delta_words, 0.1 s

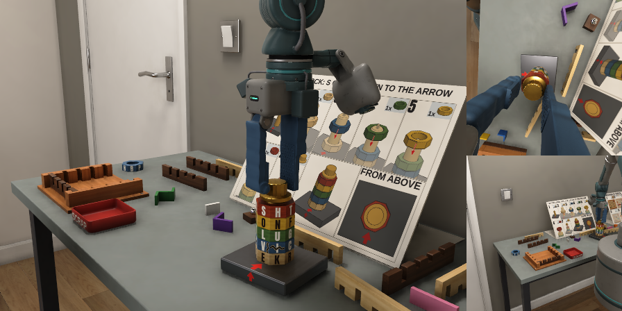R 76 203 673, 0 100 -1, 82 1 57, 42. Base. Camera 340, 0 24 97, 100 0 0

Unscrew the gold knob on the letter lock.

R right 3 up 1 near 8 cw 26 B500500500
